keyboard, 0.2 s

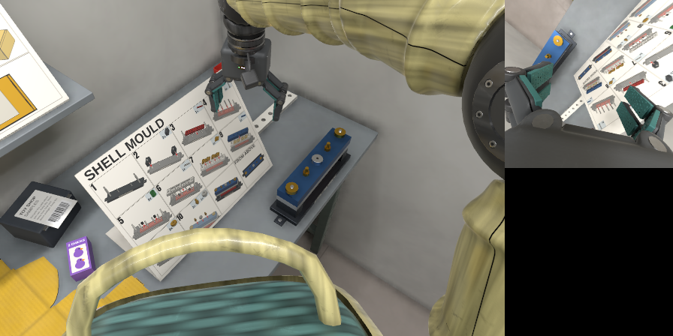R -9 493 555, 0 100 0, -98 0 20, 112. Camera 778, 0 78 63, 100 0 0

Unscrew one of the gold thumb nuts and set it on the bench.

> f17
